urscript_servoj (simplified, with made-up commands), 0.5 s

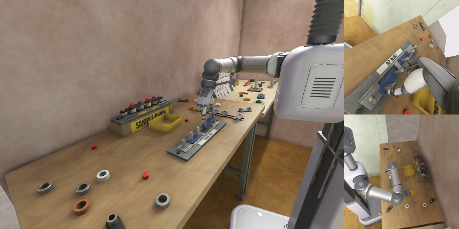R joints 87 47 95 128 -92 -70 5, 361 -9 78, -6 -23 -97, 25 94 -24, 39, tips 12 4 104, 12 73 105, 5 38 53, -8 36 48. Torso joints 708. Base. Camera 233 609 340, 40 -84 -38, -91 -41 -6
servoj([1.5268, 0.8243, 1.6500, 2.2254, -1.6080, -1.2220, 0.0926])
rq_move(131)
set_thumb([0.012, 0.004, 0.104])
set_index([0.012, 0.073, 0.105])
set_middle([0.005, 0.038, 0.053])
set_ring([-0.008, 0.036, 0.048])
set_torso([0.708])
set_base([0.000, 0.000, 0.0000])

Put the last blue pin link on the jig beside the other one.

servoj([1.5236, 0.8249, 1.6436, 2.2264, -1.6142, -1.2175, 0.0932])
rq_move(180)
set_thumb([0.012, 0.017, 0.104])
set_index([0.014, 0.060, 0.105])
set_ring([-0.008, 0.036, 0.047])
